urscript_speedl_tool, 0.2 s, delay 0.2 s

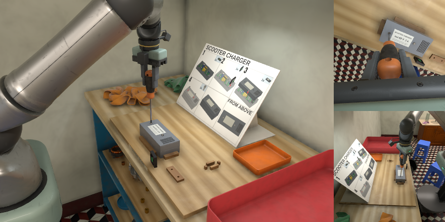R -55 364 930, 0 100 0, 82 0 -57, 32. Camera 1391, 0 45 89, 100 -1 0

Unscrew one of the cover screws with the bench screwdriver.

speedl(in_tool([0.001, 0.000, -0.006, 0.01, -0.01, 1.90]), a=5)
rq_move(204)
